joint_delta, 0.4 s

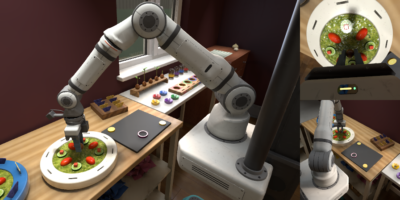R joints -42 47 92 0 41 -1, 494 396 879, -1 -1 -100, 68 -73 0, 26. Torso joints 545. Base. Camera -101 689 1406, 56 -69 -45, -77 -64 3

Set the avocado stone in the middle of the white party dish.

R499504499501496500498 B500500500
